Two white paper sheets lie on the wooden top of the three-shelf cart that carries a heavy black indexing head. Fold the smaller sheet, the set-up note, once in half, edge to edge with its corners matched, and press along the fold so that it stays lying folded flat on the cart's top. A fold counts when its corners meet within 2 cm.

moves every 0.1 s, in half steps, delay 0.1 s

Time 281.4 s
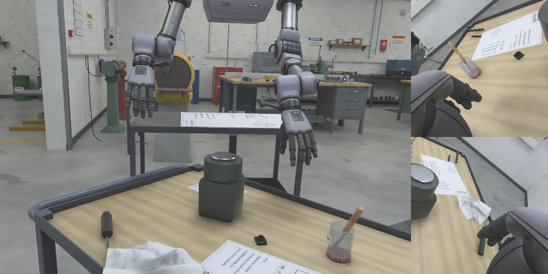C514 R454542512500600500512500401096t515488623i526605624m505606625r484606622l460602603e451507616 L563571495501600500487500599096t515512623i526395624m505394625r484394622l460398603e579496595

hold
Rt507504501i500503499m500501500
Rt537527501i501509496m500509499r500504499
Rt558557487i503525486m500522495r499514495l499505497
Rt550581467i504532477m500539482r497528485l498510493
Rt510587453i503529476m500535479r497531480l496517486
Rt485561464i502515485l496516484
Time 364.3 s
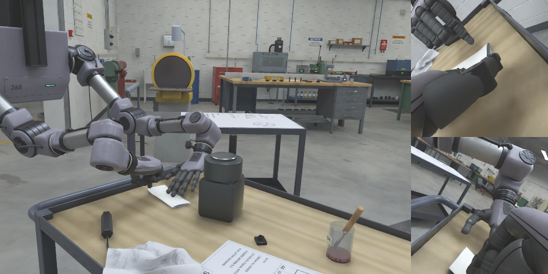C514 R459597495519592535563462567000t521544580i520545624m505543575r489540566l473538560e369565503 L488612518504599487551509585052t581417568i531355595m505346601r480355597l456378585e429564577

R510486455490520493500 L500480497
R511490454490520493500 L499476499500500500500
R510494461493518493500 L496480498i500501500
R505496479496510496500 L497488497i500501501
R502500496 Li500502502
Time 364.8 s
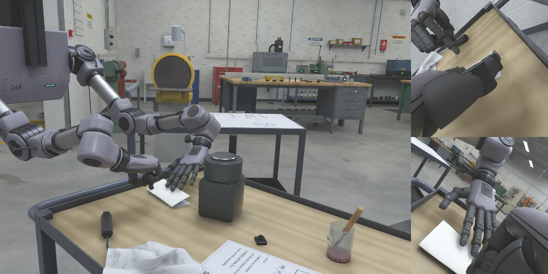C514 R462594483530592524572462558000t521544580i520545624m505543575r489540566l473538560e367568501 L487606517505599487552509585051t581417568i530355595m505347602r480355597l456378585e429564577

hold
R500500500
L500500500
R503500494499502499500 L501496499499500501500
R507500488499506496500 L504492499497498500500
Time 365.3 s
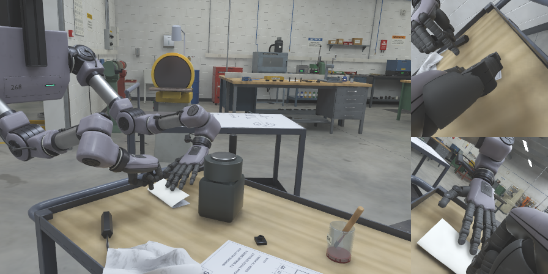C514 R462594483531592523572462558000t521544580i520545624m505543575r489540566l473538560e367568501 L487606517504599487552509585050t581417568i530357597m505347602r480355597l456378585e429564577

R508498482497508494500 L503494500497498500500
R505498482496508496500
R502498487
R502500496500502500500
hold
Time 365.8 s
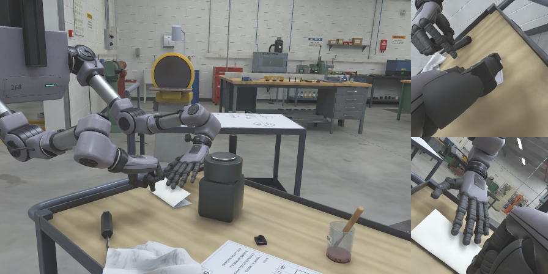C514 R464593479535592519574461555000t521544580i520545624m505543575r489540566l473538560e366568500 L488605517504599485551510586050t581417568i530357597m505347602r480355597l456378585e429564577

hold
R493508504503498497500 L499512499499500496500
R486518505507494496500 L500524497496502493500
R479528506511492495500 L494530497
R480528508513490493500 L493528496499500499500
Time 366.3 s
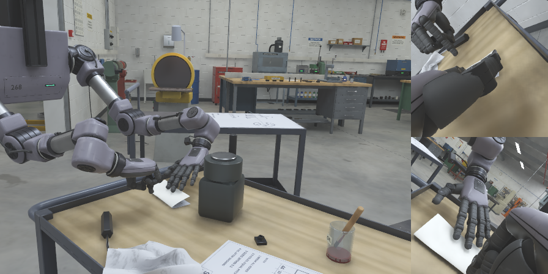C514 R462596480536590523571457556000t521544580i520545624m505543575r489540566l473538560e364569499 L488608517507598484552510585050t581417568i530357597m505347602r480355597l456378585e428566578

R484530507510492496500 L490522490
R490528504506496497500 L485512487
R496526501 L482504487
R499520501 L482502487
R500512500 L489502491
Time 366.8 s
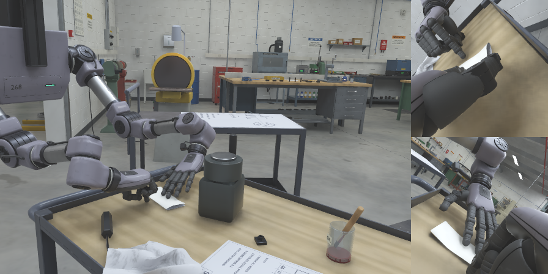C514 R459603482537587531567452556000t521544580i520545624m505543575r489540566l473538560e361572497 L484612514508598483552511585051t581417568i530356596m505346601r480355597l456378585e425568577

hold
Ri500502501
hold
L499502499
Ri500502501 L494502497500500497500
L490502493
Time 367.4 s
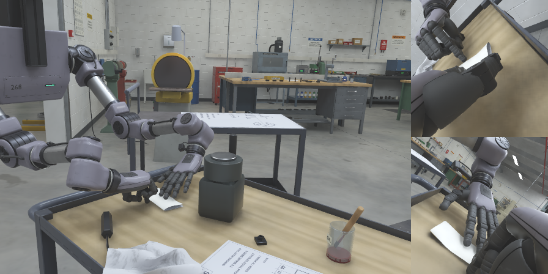C514 R459604481537587531567451556000t521544580i520546624m505543575r489540566l473538560e361572496 L483612513508598483552511585051t581417568i530356596m505346601r480355597l456378585e424569576

Ri500502501 L486502491
L486502491
L486502491
L488502490
hold
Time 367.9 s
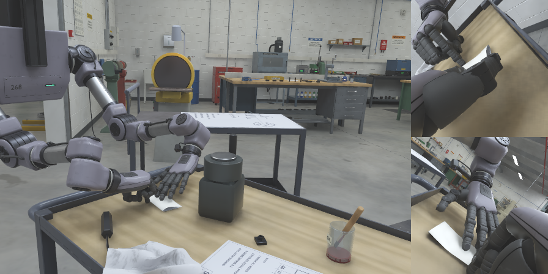C514 R459604481537587531567451556000t521544580i520547624m505543575r489540566l473538560e361572496 L480612510508598482552511585051t581417568i530356596m505346601r480355597l456378585e421570575

hold
hold
L497506500506500500500
L497510500507498502500
L493510498
Ri500502501 L489508494
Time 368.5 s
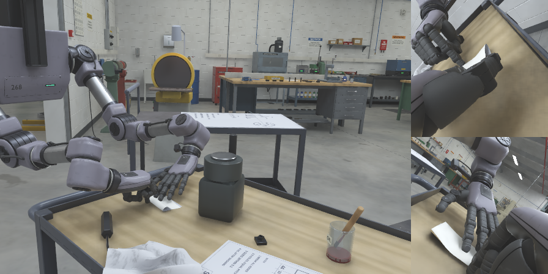C514 R459604481537587531567451556000t521544580i520546624m505543575r489540566l473538560e361572496 L480612510507598484551511585052t581417568i530355595m505345600r480355597l456378585e421570574

L486508491
Ri500503501 L486508491
Ri500504501
Ri500505502
Ri500505502
hold
Ri501506502
L497500503506502497500
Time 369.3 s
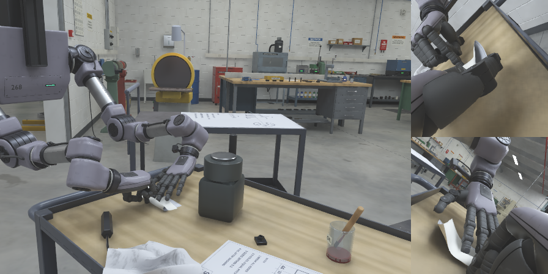C514 R459604481537587531567451556000t521544580i520545624m505543575r489540566l473538560e361572496 L478612508506598483551511586052t581417568i530356595m505345600r480355597l456378585e420571574

L504492507
Ri500506502 L507482507504502496500
Ri500505502 L508472509504502496500
Ri500505502 L507468507
Ri500503501 L503470503
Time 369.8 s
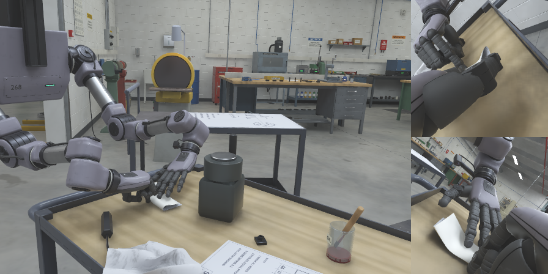C514 R459604481537587531567451556000t521544580i521551626m505543575r489540566l473538560e361572496 L479609510508599485552509585050t581417568i530357597m505347602r480355597l456378585e421570573

Ri500501500 L503476500
Ri500501500 L500490500
Ri500499500
Ri500498500 L500500500
Ri500497499
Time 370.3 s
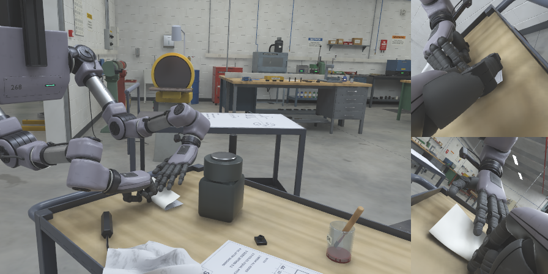C514 R459604482537587531567451556000t521544580i521553626m505543575r489540566l473538560e361572497 L480604510508599486552508585050t581417568i530357597m505347602r480355597l456378585e422569573

R500500500 L500500500
Ri500496498 L503494503499500501500
L506486503497500503500
Ri500498499 L506486503496498501500
hold
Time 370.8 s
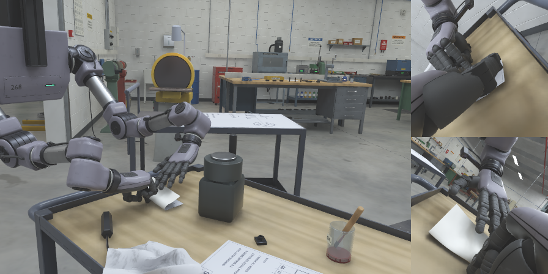C514 R459604482537587531567451556000t521544580i520547624m505543575r489540566l473538560e361572497 L480602510507599485552509585050t581417568i530357597m505347602r480355597l456378585e423568574

Ri500499500
hold
Ri500501500 Lt505503499
L500500500t524519494
Lt525522493
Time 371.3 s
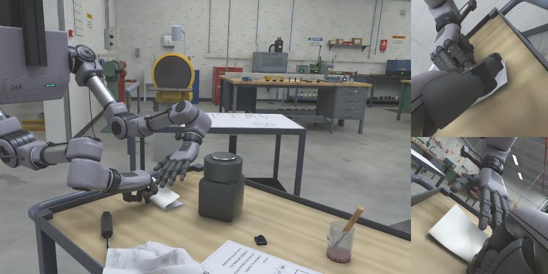C514 R459604482537587531567451556000t521544580i520546624m505543575r489540566l473538560e361572497 L480602511507598484551510585052t584419567i530357597m505347602r480355597l456378585e423569574

hold
hold
hold
Lt501501499
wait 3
Ri500502501 Lt506515494
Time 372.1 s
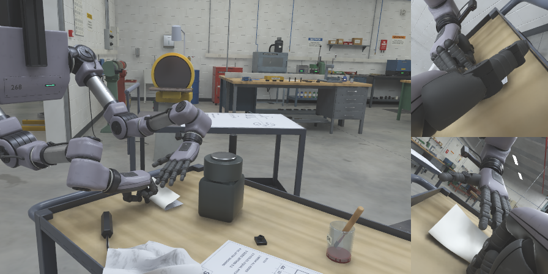C514 R459604482537587531567451556000t521544580i520546624m505543575r489540566l473538560e361572497 L481602511507598484551510585073t607439560i530357597m505347602r480355597l456378585e423569574

Lt503507497
Ri500503501 Lt492489504
Ri500501500 Lt478475509
Lt473475509
Lt469479506
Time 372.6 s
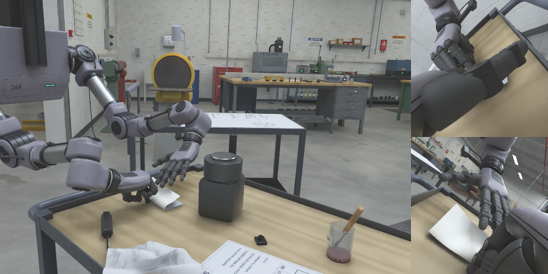C514 R459604481537587531567452556000t521544580i520548625m505543575r489540566l473538560e361572496 L480602511507598484551510585067t602434562i530357597m505347602r480355597l456378585e423569574

Ri500503501 Lt469484504
Lt473489501
Lt482495500
Ri500502500
hold
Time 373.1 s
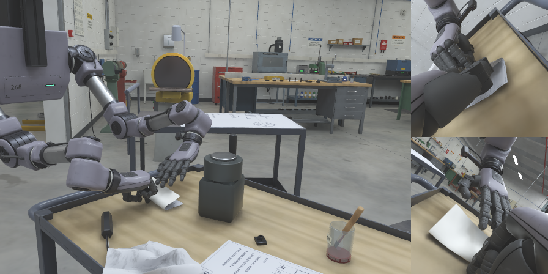C514 R459604481537587531567452556000t521544580i520548625m505543575r489540566l473538560e361572497 L480602511507598484551510585043t558409568i530357597m505347602r480355597l456378585e423569574

hold
R497492500i500503501 L498498504500504500500
R493484501501496501500 L496496507500510500500
R485486511503490503500i500502501 L493496510499514499500
R478492521507486504500i500501500 L493498512499516499500
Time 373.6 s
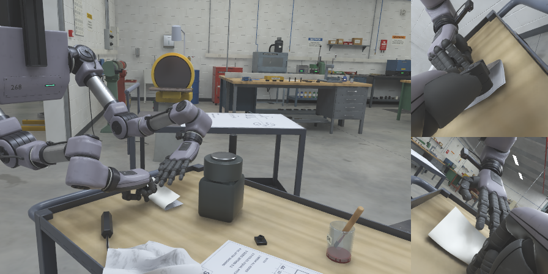C514 R458602482537588532567452556000t521544580i520548625m505543575r489540566l473538560e361572496 L480601511507598484554510583043t555409568i530357597m505347602r480355597l456378585e423568574

R476500528508482506500i500499500 L493504512499518499500
R479506528507482507500 L493508510497516497500
R491506520 L494514508499510499500
R498510513501496501500 L495520510
R501512507 L501522510
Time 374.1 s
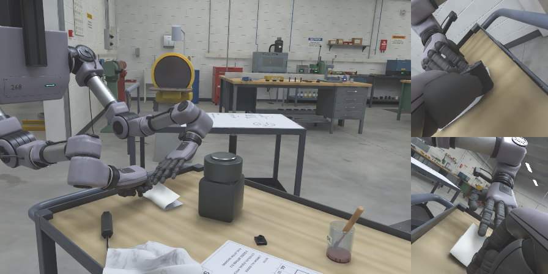C514 R453602488528587540561452562000t521544580i520547625m505543575r489540566l473538560e361572497 L478603514506598481566511575043t555409568i530357597m505347602r480355597l456378585e424569576

R503508503 L507524507t501500500
R503504500 L510526507
L508524506t499500500
Ri500499500 L507522504t499500500
L506518503
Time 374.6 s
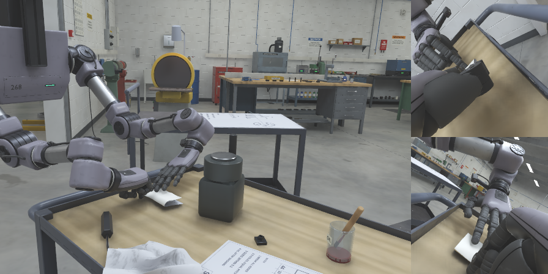C514 R453604489527587541561451563000t521544580i520547624m505543575r489540566l473538560e361572497 L479609516506598481566511575043t555409568i530357597m505347602r480355597l456378585e424569577

L501514501
L500512500t501500500
Ri500501500 L499510501t502499500
L499508501
L499508501t499500500
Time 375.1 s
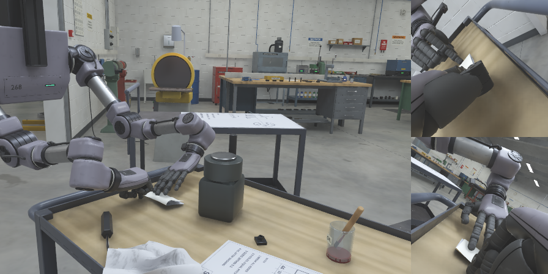C514 R453604489527587541561451563000t521544580i520546624m505543575r489540566l473538560e361572497 L480613517505598480566511575044t556409568i531355595m505345600r480355597l456378585e425569578

Ri500502501
Ri500501501
Ri500503501
Ri500501501 Lt501500500
L494506500504500496500t502500500
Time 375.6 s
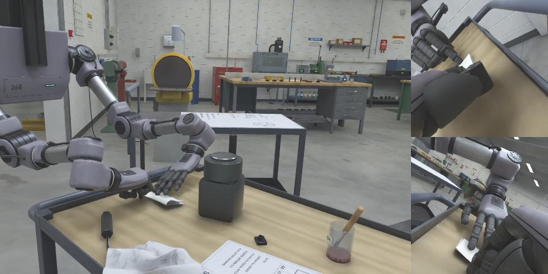C514 R453604489527587541561451563000t521544580i520547624m505543575r489540566l473538560e361572497 L480613517505598480566512575044t555409568i531355594m505345600r480355597l456378585e425569578

L492506497506500495500
L490506495t499500500
L490508495
L489508497
L487508495
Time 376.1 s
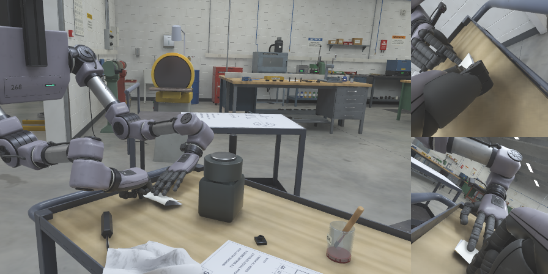C514 R453604489527587541561451563000t521544580i520546624m505543575r489540566l473538560e361572497 L479613516506598481566511575045t555409568i531354594m505344599r480355597l456378585e424569577

L486508494t501500500
Ri500503501 L486508494t502500500
L486510494
L489510494t499500500
hold
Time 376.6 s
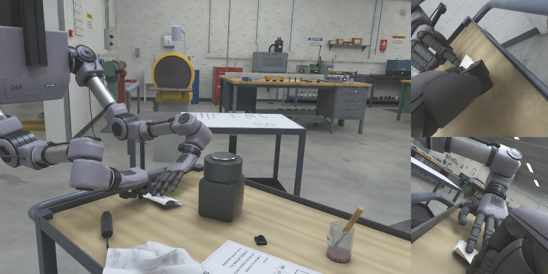C514 R453604489527587541561452563000t521544580i520545624m505543575r489540566l473538560e361572497 L478613514506598480565511575044t556409568i531355595m505345600r480355597l456378585e422570577

hold
Ri500505502
Lt501500500
R499502501i501506502 Lt502500500
R492498497501498501500i501507502
R483494494i501506502 Lt499500500
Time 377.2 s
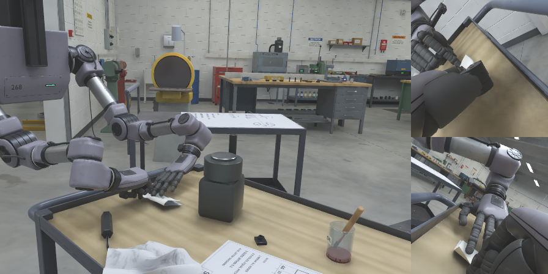C514 R453604489527587541561452563000t521544580i520545624m505543575r489540566l473538560e361572497 L477613514506598480565511575044t556409568i531355595m505345600r480355597l456378585e422570576

R483490497501496501500
R487488507503494503500i500500501 L494508500504500496500
R495488510i500497499
R500490511501496501500 L497508503t501500500
Ri500498499 Lt502500500
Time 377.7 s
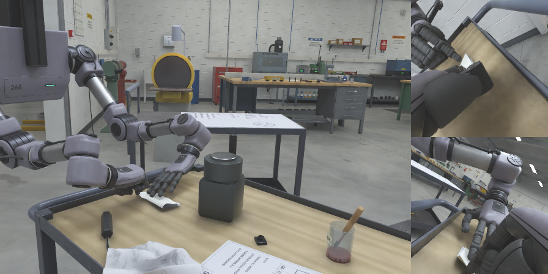C514 R450601489524587543560452564000t521544580i521549625m505543575r489540566l473538560e360573496 L477613514506598480566511575045t555409568i531354593m505344599r480355597l456378585e422571576

hold
Lt499500500
R499500501
hold
R499506501
R499514501 Lt501500500
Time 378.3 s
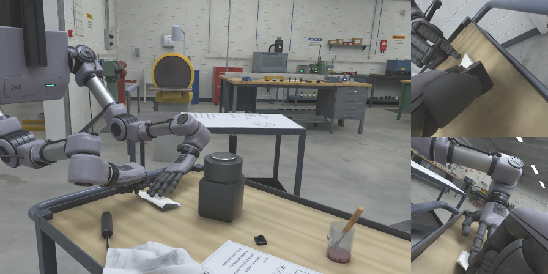C514 R450600490524587543559452565000t521544580i520545624m505543575r489540566l473538560e361572497 L477613514506598480566511575045t555409568i531354593m505344599r480355597l456378585e422571576

R499514501 Lt502500500
R497512500
R497512500 Lt499500500
R497510500
R499506501 L494508503
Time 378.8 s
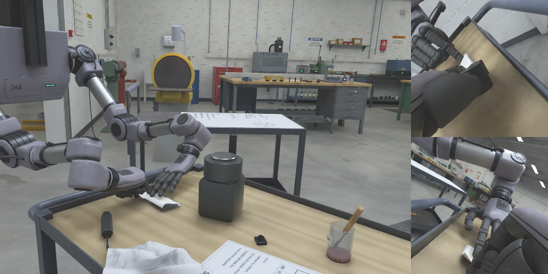C514 R450604490523587544559452565000t521544580i520545624m505543575r489540566l473538560e360572497 L477613514506598480566511575045t555409568i531354593m505344599r480355597l456378585e422571576

Ri500502501 L492508500
L490508498t501500500
L490508495t502500500
Ri500503501 L489508494
L486508494t499500500
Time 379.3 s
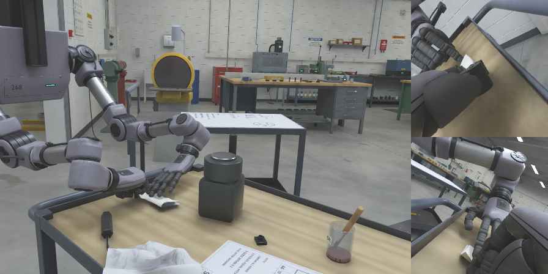C514 R450604490524587544559452565000t521544580i520545624m505543575r489540566l473538560e360572496 L476613513506598480565511575044t556409568i531355594m505345600r480355597l456378585e421571576

Ri500504501 L485510492
R499504501 L486510494507502496500
L487510495
Ri500505502 L489510497t501500500
Lt502500500
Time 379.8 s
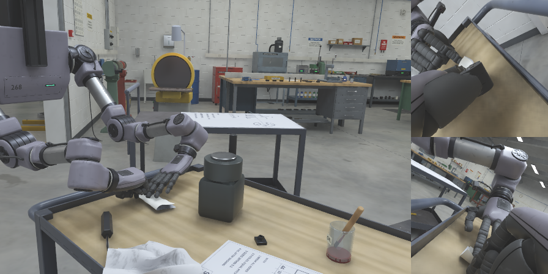C514 R450604490524587544559452565000t521544580i520546624m505543575r489540566l473538560e360572496 L474613511506598481566510575044t555408568i531354594m505344599r480355597l456378585e420572575

hold
Lt499500500
hold
R499502501 L493510501504500496500
R497496500
R494486497499502499500 Lt501500500
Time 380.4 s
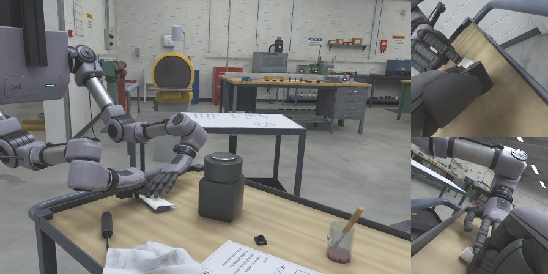C514 R450604490523587543559452565000t521544580i520548625m505543575r489540566l473538560e360572496 L474613511507598480565511575044t555408568i531354594m505344599r480355597l456378585e419572575

R496480496 Lt502500500
R497478494
R504482499500502500500i500501500 Lt499500500
R508490503
R505498506i500499500
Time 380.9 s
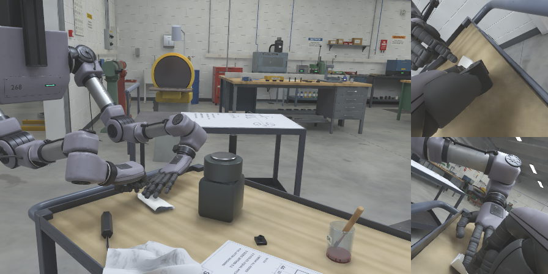C514 R450599489525587542560452564000t521544580i520548625m505543575r489540566l473538560e360573496 L473613511507598480566510575045t555408568i531354593m505344599r480355597l456378585e419572575

R501500501
Ri500501500 Lt501500500
Ri500499500 Lt502500500
hold
Lt499500500
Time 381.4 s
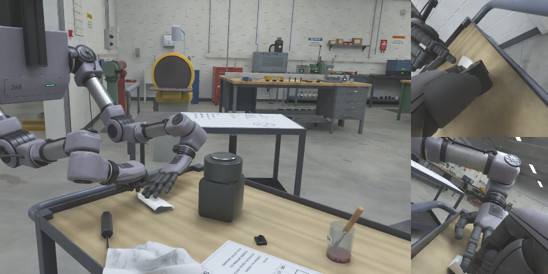C514 R451599489525587542560452564000t521544580i520547625m505543575r489540566l473538560e361572497 L473613511507598481566510575045t556408568i531354593m505344599r480355597l456378585e419572575

R494500497 L496506504
R490500493499502499500 L496500504
R485500490 L496494501506502497500
R482502490 L499492501t501500500
R488500490 L501486501t502500500
R495500494 L501478501
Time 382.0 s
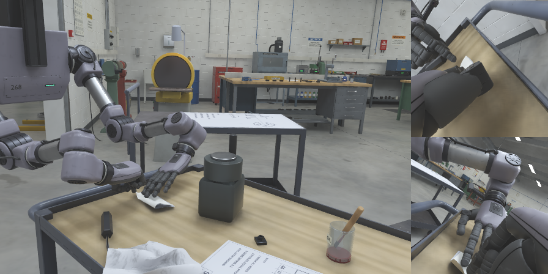C514 R448598487526587542560452564000t521544580i520547625m505543575r489540566l473538560e358574496 L473611511507598482566509575043t555408568i530356596m505346601r480355597l456378585e419572574

L503470503t499501500
L504468502
L503472503
hold
L500498500t501499500
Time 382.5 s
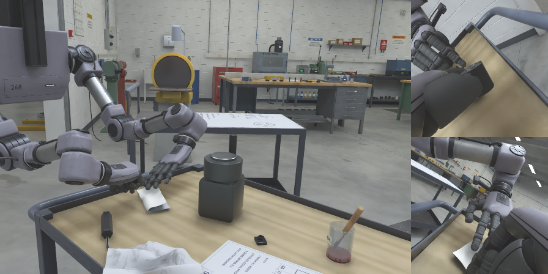C514 R447598486526587542560452564000t521544580i520547624m505543575r489540566l473538560e358574495 L474604512508598483566508574043t555409568i530357597m505347602r480355597l456378585e420571574

L500500500t502499500
L500496500
L504488502497500503500t499500500
L507480502496498504500
R503500500501500501500 L506486500
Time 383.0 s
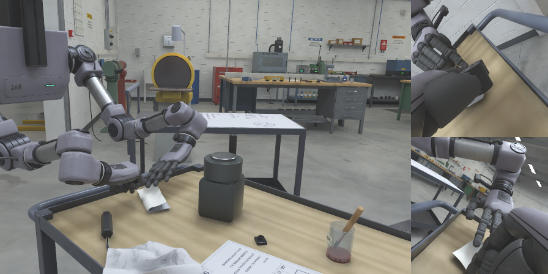C514 R447598486526587542560452564000t521544580i520547624m505543575r489540566l473538560e358574495 L474603512507598482566509574042t556408568i530357597m505347602r480355597l456378585e420571574

L503496500
R499500499 Lt501500500
Lt502500500
R500500503500498500500 L503500503
R502500511500496500500 L512500507499500499500t499500500
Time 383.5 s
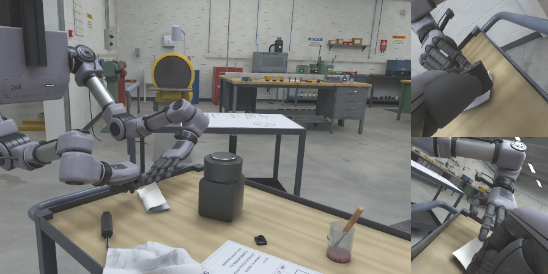C514 R447598486525587542560452563000t521544580i520547624m505543575r489540566l473538560e358574495 L475601512506598481565510575042t556409568i530357597m505347602r480355597l456378585e421570574

R505498523501496501500 L524498514
R507500534 L531496518
R509504538 L531498518
R510508531 L522498512t501500500
R511514523 L514500506t502500500
